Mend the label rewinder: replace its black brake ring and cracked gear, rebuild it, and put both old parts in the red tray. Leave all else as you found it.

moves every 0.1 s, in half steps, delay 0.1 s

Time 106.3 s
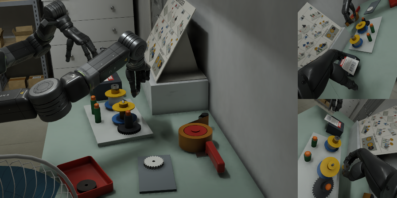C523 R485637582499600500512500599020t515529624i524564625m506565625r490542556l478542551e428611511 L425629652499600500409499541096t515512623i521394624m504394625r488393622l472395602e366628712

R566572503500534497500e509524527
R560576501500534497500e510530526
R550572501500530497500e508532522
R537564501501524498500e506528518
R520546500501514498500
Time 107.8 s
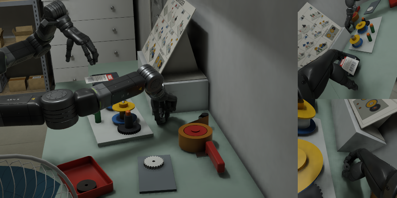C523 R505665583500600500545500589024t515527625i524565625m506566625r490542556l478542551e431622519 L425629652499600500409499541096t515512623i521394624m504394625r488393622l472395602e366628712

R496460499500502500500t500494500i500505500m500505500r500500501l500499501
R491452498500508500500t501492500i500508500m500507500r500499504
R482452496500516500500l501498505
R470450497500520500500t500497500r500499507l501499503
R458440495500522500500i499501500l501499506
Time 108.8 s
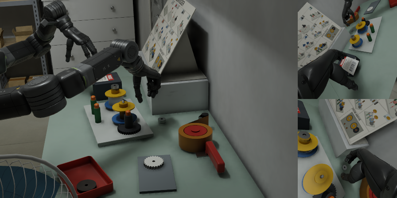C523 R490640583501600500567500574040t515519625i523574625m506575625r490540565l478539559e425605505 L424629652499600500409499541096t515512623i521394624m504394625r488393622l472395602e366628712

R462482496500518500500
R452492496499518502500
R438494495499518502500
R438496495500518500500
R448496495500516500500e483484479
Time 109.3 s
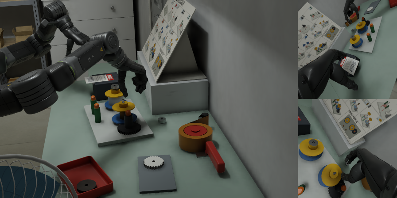C523 R479636582500600499579500561040t515519625i523574625m506575625r490540566l478539559e421600499 L425629652499600500409499541096t515512623i521394624m504394625r488393622l472395602e366628712

R470498497e491486493
R487498497
hold
R498500499502500501500
hold
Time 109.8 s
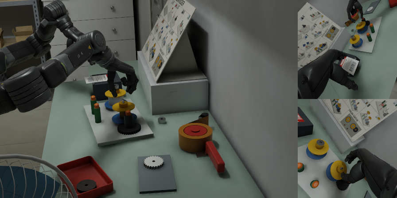C523 R472636581500600499583500556040t515519625i523574625m506575625r490540566l478539559e418597496 L425629652499600500409499541096t515512623i521394624m504394625r488393622l472395602e366628712

hold
R498516499
R498536499
R498546499
R498540499t500504500i500498500m500497500
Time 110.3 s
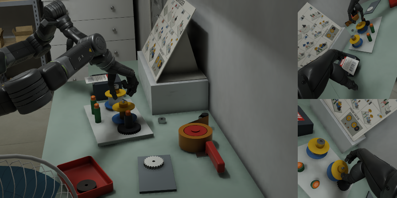C523 R472640581500600500583500555040t515519625i523574625m506575625r490540566l478539559e419599495 L425629652499600500409500541096t515512623i521394624m504394625r488393622l472395602e366628712

R498526499t500506500i500495500m500495500
R497514500m500495500
Rt500505500i500495500m500495500
R498500499t500505500i500495500m500495500
Rt500505500m500495500
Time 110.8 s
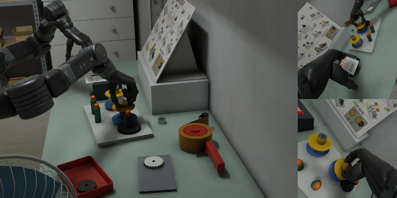C523 R472646581500600500583500556029t515525625i523569625m506569625r490540566l478539559e420602495 L425629652499600500409499541096t515512623i521394624m504394625r488393622l472395602e366628712

Rt500501500i501500500m500499500
Rt500506498i500498499m500498498r500500499
Rt501512497i499495499m500495498r500500497l501500498
Rt501515495i499493498m500493497
Rt501514496r500500497l501501497
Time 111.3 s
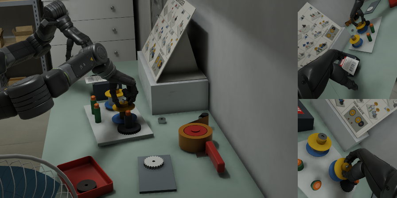C523 R472646581500600500583500556025t515527624i524567625m506567625r490540565l479539559e420602495 L425629652499600500409499541096t515512623i521394624m504394625r488393622l472395602e366628712

Rt501514496i499492498m500493498r500500497
R498488499r500500497l501500498
R498472499r500500497l500500498
R498456499r500500497l500500498e493476505
R497444500e492472507
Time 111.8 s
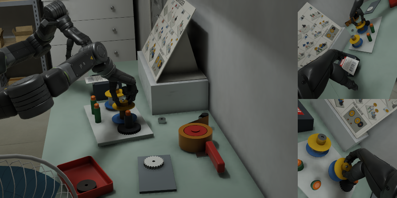C523 R472644581500600500583500556023t515528624i524567625m506566625r490540561l479540555e419601495 L425629652499600500409499541096t515512623i521394624m504394625r488393622l472395602e366628712

R502448484r500501497l500501498
R514468460
R526484431
R531498415r499501499l500501498
R534506405
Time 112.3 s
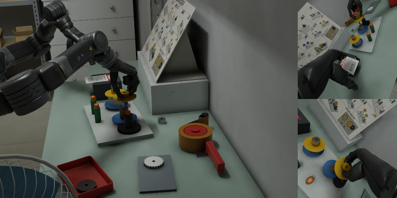C523 R475635574500600500583500556023t515528624i524567625m506566625r491541557l479541552e417599492 L425629652499600500409500541096t515512623i521394624m504394625r488393622l472395602e366628712

R535514403e479524456
R533526409t502514496r500502499e481526460
R527542420e483530464
R524558430e485536468
R521572438e490536474
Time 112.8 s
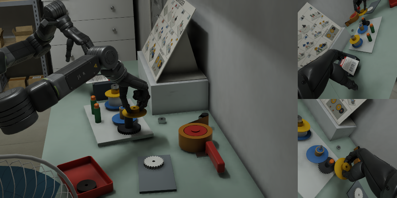C523 R484640552500600500583500556023t515528624i524567625m506566625r490543556l478542551e412606480 L425629652499600500409500541096t515512623i521394624m504394625r488393622l472395602e366628712

R519572446 L505500491500498500500
R515564456 L517500472500496500500
R512550469 L531502448500494500500
R505540484 L542504427500490500500
R501530496 L551506416500488500500
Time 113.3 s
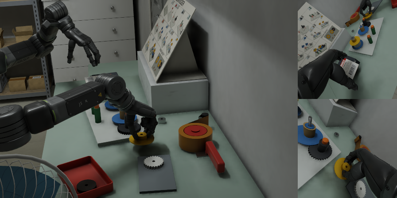C523 R488657539500600500583500556023t515528624i524567625m506566625r490543556l478542551e409614475 L428630647499600500408499539096t515512623i521394624m504394625r488393622l472395602e371627709

R497524500 L555504411501488498500
R496516502 L554504408501488498500
R496510502 L556506406500488497500
Rt501507499i499496499m500497499 L556506406498488499500
Rt499500500i500499500m500499500 L556506409498488499500
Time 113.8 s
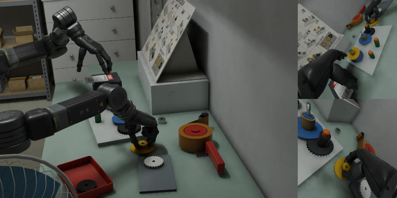C523 R489664538500600500583500556023t515528624i524567625m506566625r490543556l478542551e409616474 L442632624499600500404499529096t515512623i521394624m504394625r488393622l472395602e391624692

R499494502t500499500i500501500m500501500 L556504409500488497500e551478416
R497492500t500499500i500502500m500502500 L556504409500486497500
R496484502t500499500i500503500m500503500 L556504409500486497500
R496472502t500498500i500503500m500503500 L556506409498488499500
R498458503t500492500i500508500m500508500r500498504l500499503 L555506411498488499500
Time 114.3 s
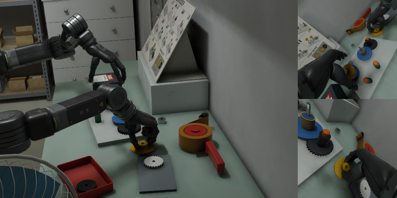C523 R489663538500600500583500556028t515526624i524569625m506568625r490543556l478542551e409616474 L457633601499600500402499518096t515512623i521394624m504394625r488393622l472395602e404619670

R498446503t500486500i500513500m500513500 L551504416498488499500
R498442503t500496500i500503500m500503500r500498507l501498506e503476510 L544504428500490497500e514476414
R499448502t500495500i500504500m500504500l500499504 L533502445500492497500e505470435
R497464500t500493500i500507500m500507500l500500502 L520500468e501474460
Rt500489500i500510500m500511500r500500502l500500502 L508498486
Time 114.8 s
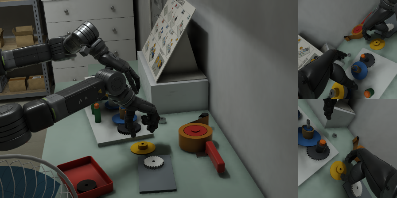C523 R489651538500600500583500556046t515516624i524578625m506577626r490541562l479539556e409612475 L470635580499600500400499509096t515512623i521394624m504394625r488393622l472395602e409614648

Rr500500502
R498498503r500500502
Rl501500502
Rr500500501
hold
R498498503 L498496503
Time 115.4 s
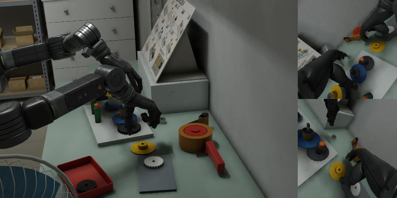C523 R489649538500600500583500556067t515505624i524588625m506588626r490541566l479539560e409611475 L471635578500600500400500508096t515512623i521394624m504394625r488393622l472395602e409612646

hold
hold
R498496503 L498498503
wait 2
L496518502e502500501
L496540502e501500508
L496560502
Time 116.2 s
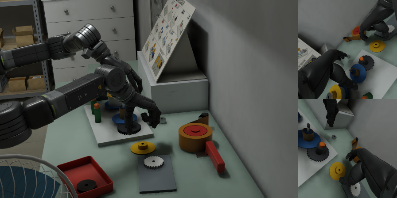C523 R489649539500600500583500556067t515505624i524588625m506588626r490541566l479539560e409611475 L471638579500600500400500508096t515512623i521394624m504394625r488393622l472395602e409612647

L496570502
L496576502
L498570503500498500500
L498556503
L497542500t500493501i500503501m500502500r500502500l500502501
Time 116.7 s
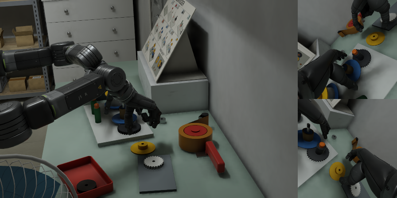C523 R489649539500600500583500556067t515505624i524588625m506588626r490541566l479539560e409611475 L471656579500600500400500507096t515512623i521394624m504394625r488393622l472395602e409620650

L497526500t500491502i500505502m500504500r500505500l500504502
L496512502t500492501m500505500
Lt499494500i500506501m500505500r500504500l500501501
L499500502i500503500m500505500r500504500
L499498502t500496500i500498499m500505500r500504500
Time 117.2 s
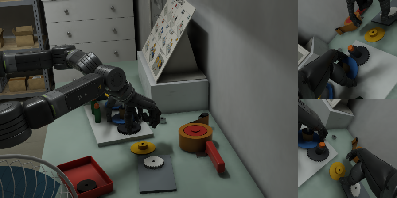C523 R489649539500600500583500556067t515505624i524588625m506588626r490541566l479539560e409611475 L471661579500600500400500507086t515501625i521401626m504400625r488399622l472399604e409624651

Lt500499500i500494498m500499500r500503500l500502501e500494497
Lt500489501i500499500m500501500r500502500l500504502
Lt501479500i499506501m500505500
Lt501472499i499512502m500509500
Lt501475499r500505501
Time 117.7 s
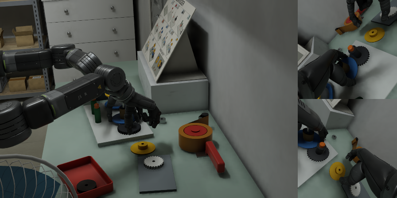C523 R489649539500600500583500556067t515505624i524588625m506588626r490541566l479539560e409611475 L471661579500600500400500507082t516498625i521401626m504400625r488402622l472402606e409623651

Lt500474498i500513502m501512500l501502501
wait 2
L497484500
L497468500
L497450500
L498438503
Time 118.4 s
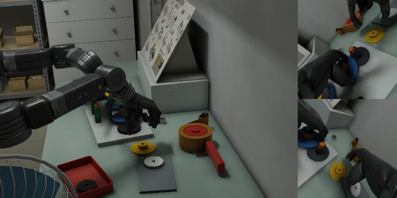C523 R489649539500600500583500556067t515505624i524588625m506588626r490541566l479539560e409611475 L471658579500600500400500507081t516498624i522403627m504400625r487403622l473404607e409622651

L498430503t499473499i499511502r501503500
L499430502e497460488
L497434500e494450488
R496496505 L496438505500502500500e491446495
R492484517 L492448527500508500500e490462520
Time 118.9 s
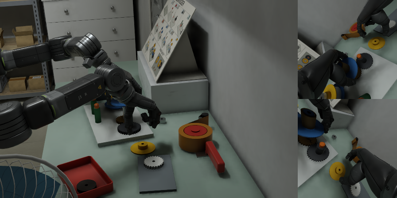C523 R489649539500600500583500556067t515505624i524588625m506588626r490541566l479539560e409611475 L471643579500600500400500507081t515498625i521402627m504400625r488403622l473404607e408613649

R484472533 L488462551500514500500e489486550
R477454555 L482472578500520500500e485502577
R471450569 L478480592500522500500e480512591
R467452581 L476480598500524500500e475524593
R465462587 L475480597500524500500
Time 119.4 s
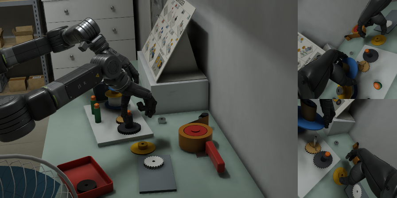C523 R485642548500600500583500556067t515505624i524588625m506588626r490541566l479539560e411607479 L468634592500600500402500520081t515498625i521402627m504400625r488403622l473404607e405608663

R461474592 L475482593499524502500
R463480593e523472549 L479482585499520502500
R462488590e523474551 L482486568500516500500
R464494584e520474552 L486488550500512500500
R471496566e518486542 L490494525500508500500
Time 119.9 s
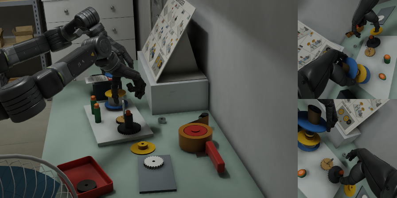C523 R476636571500600500583500556067t515505624i524588625m506588626r490541566l479539560e416600490 L463630614500600500407500538081t515498625i521402627m504400625r488403622l473404607e397613682

R480498548e512488533 L497496510
R489498524e508496519
R494498508
hold
hold
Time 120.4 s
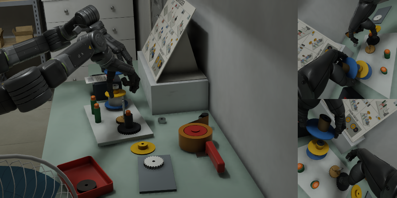C523 R472636581500600500583500555067t515505624i524588625m506588626r490541566l479539560e418597496 L462630618500600500409500541081t515498625i521402627m504400625r488403622l473404607e396614684

hold
R497518500
R497540500
R498560499
R498570499
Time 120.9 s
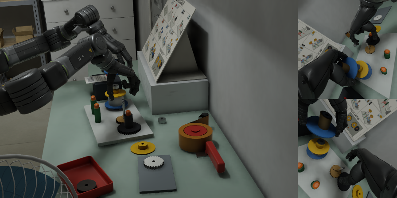C523 R472640581500600500583500555067t515505624i524588625m506588626r490541566l479539560e419599496 L462629618500600500409500541081t515498625i521402627m504400625r488403622l473404607e396614684

R498574499e507526495
R497570500
R497556500
R497544500t500502500i500497500m500497500
R500524500t500505500i500495500m500495500
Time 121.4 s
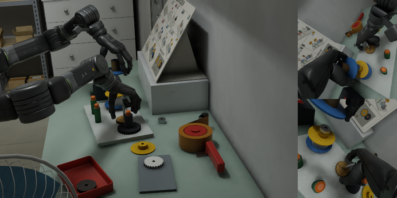C523 R472657581500600500583500556067t515505624i524588625m506588626r490541566l479539560e421605494 L462629618500600500409500541081t515498625i521402627m504400625r488403622l473404607e396614684

R497512500
R497502500t500504500i500495500m500495500
Rt500504500i500495500m500495500
Rt500504500i500495500m500495500
Rt500504500i500495500m500495500 L497498500t499474499r501504500
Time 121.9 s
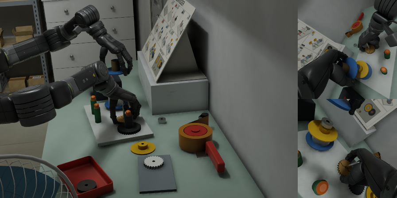C523 R472661581500600500583500556055t515511624i524581625m506581626r490541566l479539560e421607494 L462629618500600500409500541081t515498625i521402627m504400625r488403622l473404607e396614684

Rt500501500i500499500m500499500
Rt500506500i499498500m500497499r500500499l500500499
Rt501512499i499495499m500495498r500500497l500500497
Rt501515498i499493499m500493498 Lt500473498r500505501
R497498500r500500497
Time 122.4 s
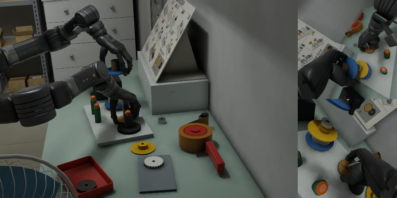C523 R472661581500600500583500556051t515513625i524579626m506579625r490541565l479539558e421607494 L462629618500600500409500541081t514498625i521403627m504401625r488403621l473404607e396614684

R497490500t501515498i500492499m500492499r500500497l501501498
R497478500l501501498
R497458500t500514498r500500497l501501498
R497440500i499492499r500500497l500500498
R497430500
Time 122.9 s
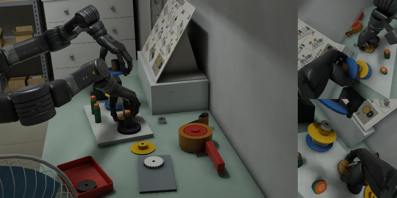C523 R472657581500600500583500555049t515514624i524578625m506579626r490541561l479540555e421606494 L462629618500600500409500541081t514498625i521403627m504400625r487403622l473404607e396614684

R497426500t501514498r500501497l500500498e493468509
R497428500e494466513
R499428502
R493440487500504500500r499501499l500501499
R482462461500512500500
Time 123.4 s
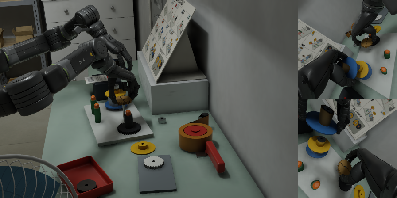C523 R472640581500600500583500556049t515514624i524578625m506579626r490541557l479541552e419599495 L462629618500600500409500541081t514498625i521403627m504400625r487403622l473404607e396613684

R472482432500520500500
R467496413500524500500
R461508404500528500500e453508430
R461518401497528500500e447512428
R461522404499528502500
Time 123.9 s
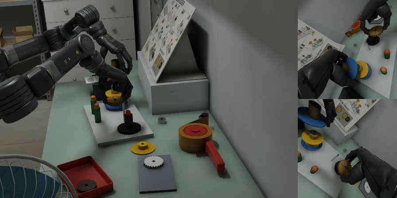C523 R466636564500600500591500541049t515514624i524578625m506579626r490542556l478542552e410598482 L462629617500600500409500541081t514498625i521403627m504400625r487403622l473404607e396614684

R463524405499528502500
R462524406500528500500
R460524405498528499500
R461524404499528502500
R461524404499528502500 Lt501473499r501504500
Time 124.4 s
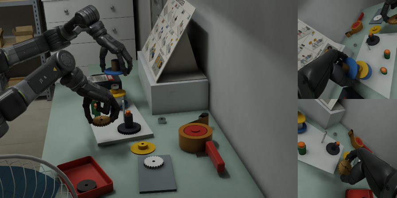C523 R456643540501600500599499517049t515514624i524578625m506578626r490542556l478542552e396607465 L462629617500600500409500541081t514498625i521403627m504400625r487403622l473404607e396614684

R463524405499528502500
R463524405497528500500
R463522408497526500500
R462522412499526502500
R468520424500522500500
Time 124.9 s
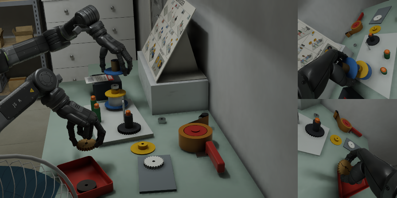C523 R448649515500600500600500493049t515514624i524578625m506578626r490542556l478542552e378620453 L462629617500600500409500541081t515498625i521403627m504401625r488403621l473404607e396614684

R475516442500518500500
R483508464
R492500484497504500500
hold
hold
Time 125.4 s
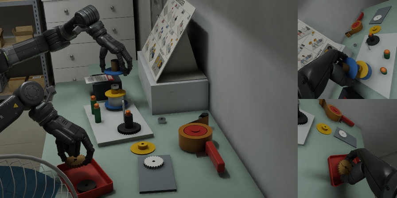C523 R442653501500600500598500480049t515514624i524578625m506578626r490542556l478542552e367628450 L462629617500600500409500541081t515498625i521403627m504401625r488403621l473404607e396614684

hold
R495502509
R492510514
R493524512
R495536506
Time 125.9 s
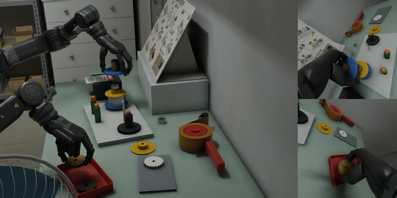C523 R442654503500600499598500480049t515514624i524578625m506578626r490542556l478542552e368627450 L462629617500600500409500541081t515498625i521403627m504401625r488403621l473404607e396614684

R498540503503502500500t502515498m500492498r500501499l500500499
R497536500
R497522500500500500500
R499512502t501511499i499494500m500494499
R498502503t500504500i500498500m500498500
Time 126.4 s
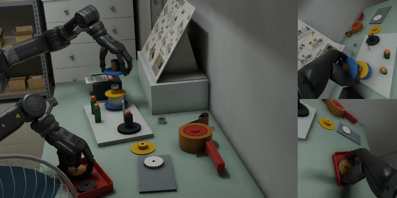C523 R442663503500600500598500479049t516513624i524578625m506578625r490543556l478542551e365629450 L462629617500600500409500541081t515498625i521403627m504401625r488403621l473404607e396614684

R499496502t499500500i500501500m500501500
R497492500t500499500i500501500m500501500
R497490500t500498500i500502500m500502500
R498480503t500498500i500502500m500502500 Li498510502m500512501r500505501
R499466502t500495500i500506500m500506500r500499502l500500501
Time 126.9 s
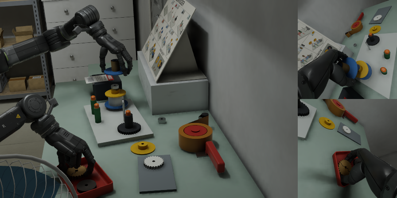C523 R442663503500600500598500480053t515511624i524580626m506580626r490543556l478542551e366629450 L462629617500600500409500541081t515498625i521403627m504401625r488403621l473404607e396614684

R499452502i500507500m500507500l500499503
R502448501500498500500t500499500i500502500m500502500r500500505l501498506
R522458504500488500500t500498500i500503500m500503500r500499503l501499504
R548476507500478500500r500498506
R570488512500470500500r500499505l500500502
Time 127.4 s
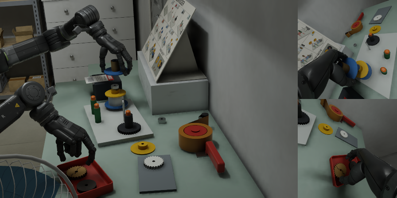C523 R443653503500600500598500482063t515507624i524586626m506586626r490542560l478540556e369626450 L462629617500600500409500541081t515498625i520402627m503401626r487404622l473404607e396614684

R581492513500468500500r500499505e544472515
R587494512500466497500r500500502e548466517 Le500498500
R589494514500464497500r500500501l500500502
R589494514500464497500
R589494514501464498500l501500501
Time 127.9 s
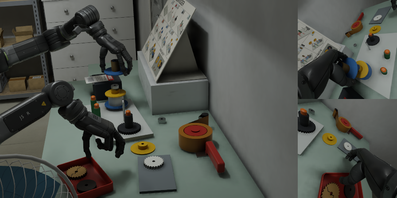C523 R464652506500600500599500511067t515506624i524588626m506588626r490540566l478540558e380619454 L462630617500600500409500541081t515498625i520403627m503401626r487404622l473404607e396614684

R590494512501462498500
R589494514501462498500l501499501
R589494514500464497500e570476550
R583494514500466497500e568478553
R567494509500472497500
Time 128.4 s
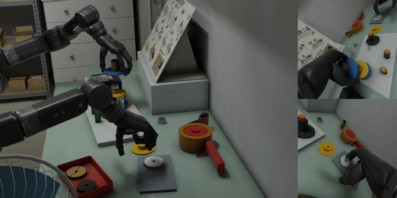C523 R487651510499600500591501542067t515506624i524588626m506588626r490540566l479539560e396613464 L462629617500600500409500541081t515498625i520403627m503401626r487404622l473404607e396613684

R549496508501480498500 Lt499473498i500510501m502511500r501504500
R525496504501490498500
hold
hold
R496496502498500499500
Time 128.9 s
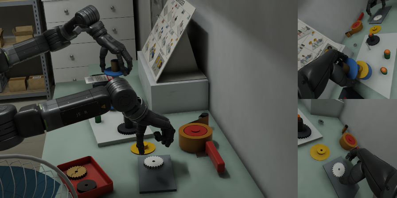C523 R498651511500600501583500555067t515506624i524588626m506588626r490540566l479539560e406611472 L462629617500600500409500541082t514499624i521404627m504402626r488404622l473404607e396613684

hold
hold
R496522505
R495546506 Lt502471498i499508501m500509500
R495560503
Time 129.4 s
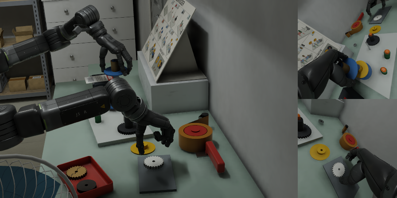C523 R498652511500600500583500555067t515506624i524588626m506588626r490540566l479539560e405612472 L462629618500600500409500541082t514499624i521404627m504402626r488404622l473404607e396613684

R496550502t500503500i499498500m500497500
R496532502t500505500i499496500m500495500
R496514502i500496500
Rt500504500i500496500m500495500
Rt500504500i500496500m500495500
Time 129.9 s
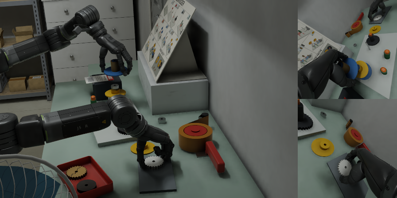C523 R498663512500600500583500555059t515510624i523584626m506584626r490540566l479539560e405616470 L462629617500600500409500541081t515499624i521404627m504402626r488404622l473404607e396613684

Rt500504500i500495500m500495500
Rt499504500i500495500m500494500
Rt499499500i500495500
Rt500503500i500499500m500498500
Rt501509499i500498499m500497499r500500498l500501498
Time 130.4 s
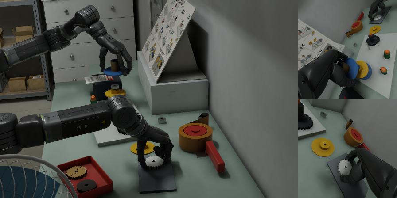C523 R498663512500600500583500555052t515512625i524579626m506579626r490540566l479539560e405616470 L462629617500600500409500541081t515499624i521404627m504402626r488404622l473404607e396613684

Rt502516498i499496499m500495498r500500497l501500497
Rt501516498i499494499m500494498l501500497
R499492502t501515498i499492499m500492498r500500497l501500497
R499480502r500500497
R492468517l500500498
